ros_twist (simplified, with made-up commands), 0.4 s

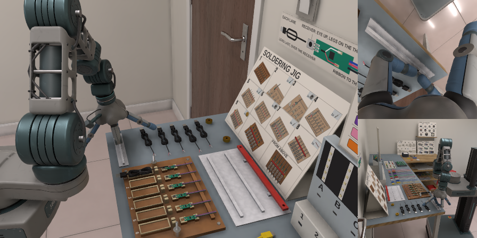R 307 309 809, 13 2 -99, -20 98 0, 8, tips 0 -13 127, 124 0 139, 0 13 127, -124 0 139. Base. Camera 454 -601 1459, 5 84 -53, 100 -7 -2

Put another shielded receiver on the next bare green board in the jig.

twist: {linear: {x: 0.000, y: -0.001, z: -0.022}, angular: {x: 0.00, y: 0.00, z: 0.00}}
gripper: {position: 0.008}
thumb: {thumb_x: 0.000, thumb_y: 0.000, thumb_z: 0.000}
index: {index_x: 0.000, index_y: 0.000, index_z: 0.000}
middle: {middle_x: 0.000, middle_y: 0.000, middle_z: 0.000}
ring: {ring_x: 0.000, ring_y: 0.000, ring_z: 0.000}
cmd_vel: {linear: {x: 0.000, y: 0.000}, angular: {z: 0.000}}
